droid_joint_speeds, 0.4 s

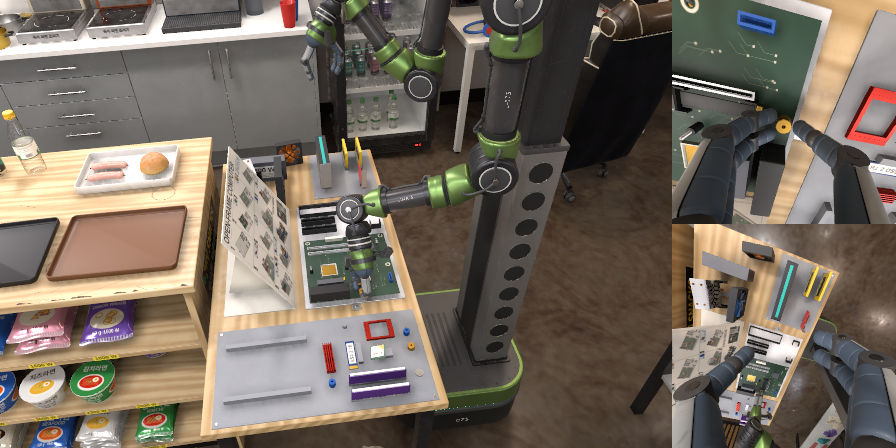R joints 27 -2 142 32 -109 148, 392 -316 405, 0 0 -100, -91 -41 0, 65, tips 0 -42 145, 12 40 146, -12 40 146. L joints -13 -9 82 -37 -89 -64, 360 225 32, 0 -1 -100, -13 99 -1, 18, tips 0 18 145, 12 -16 147, -12 -16 147. Torso joints 828. Base. Camera 487 1142 1068, -6 -75 -65, -99 11 -4

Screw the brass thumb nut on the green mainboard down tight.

[0.00, 0.00, 0.00, 0.00, 0.00, 0.00, 0.48, 0.000, 0.000, 0.000, 0.000, 0.000, 0.000, 0.000, 0.000, 0.000, 0.00, 0.00, 0.00, 0.00, 0.00, 0.00, 0.92, 0.000, -0.015, 0.000, 0.000, 0.013, 0.000, 0.000, 0.014, -0.001, 0.000, 0.000, 0.000, 0.000]
